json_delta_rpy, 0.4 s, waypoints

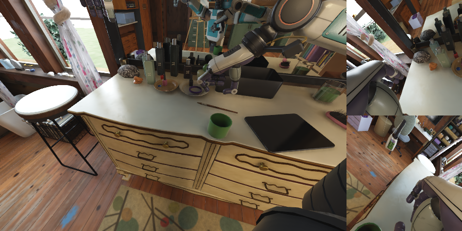R 350 -322 1052, 0 0 -100, 64 77 0, 20, tips 17 21 105, 17 76 105, 6 36 86, -9 31 78, -18 32 70. L 578 -104 1238, 0 0 -100, -100 0 0, 93, tips 15 10 122, 21 -103 119, 4 -105 123, -13 -106 119, -28 -102 98. Camera 132 -42 1263, 63 -37 -68, -51 -86 0

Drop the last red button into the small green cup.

{"done": true}
